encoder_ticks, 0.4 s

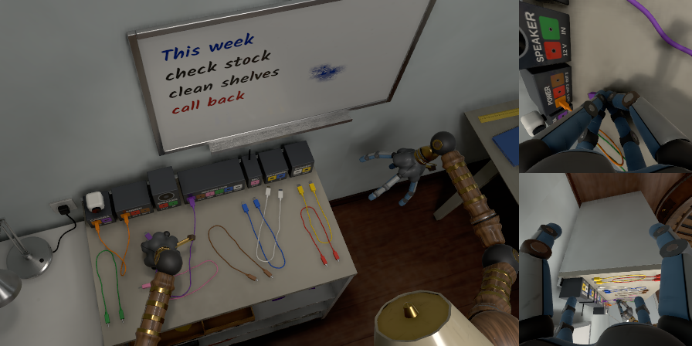R joints 60 57 -68 77 81 -91 -115, 743 -404 95, 9 49 -86, -59 73 35, 195, tips 0 -110 179, 109 0 179, 0 109 179, -109 0 179. L joints 75 55 -96 102 30 -66 91, 761 458 22, 58 14 -81, -39 -82 -42, 0, tips 0 10 180, 10 0 184, -2 -10 184, -13 0 179. Torso joints 297. Base. Camera 67 357 1755, 44 -17 -88, -29 -96 4
2736,2700,1278,2929,2972,1009,737,195,0,-110,179,109,0,179,0,109,179,-109,0,179,2903,2679,961,3212,2384,1301,3087,0,0,10,180,10,0,184,-2,-10,184,-13,0,179,297,0,0,2048

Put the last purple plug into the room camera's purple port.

2736,2700,1278,2928,2972,1009,737,195,0,-110,179,109,0,179,0,109,179,-109,0,179,2903,2678,960,3210,2386,1301,3086,25,0,24,179,21,0,178,0,-21,178,-22,0,179,298,0,0,2048
